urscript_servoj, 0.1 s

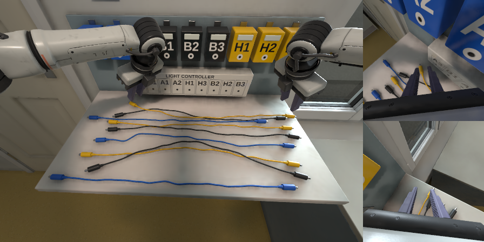R joints 107 41 -111 88 -107 85 -62, 594 -342 57, 30 -40 -87, -92 -38 -15, 40. L joints 97 22 -97 80 -112 96 -72, 603 203 56, 31 40 -86, 79 -61 0, 26. Torso joints 318. Base. Camera 150 5 407, 69 4 -73, 6 -100 0
servoj([1.8615, 0.7164, -1.9417, 1.5391, -1.8660, 1.4823, -1.0907]) # right
rq_move(175) # right
servoj([1.6877, 0.3913, -1.6934, 1.3945, -1.9517, 1.6839, -1.2508]) # left
rq_move(202) # left
set_torso([0.318])
set_base([0.000, 0.000, 0.0000])

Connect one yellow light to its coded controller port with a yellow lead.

servoj([1.8399, 0.6060, -1.9483, 1.3654, -1.7908, 1.5889, -1.1287]) # right
set_base([0.000, 0.000, -0.0002])
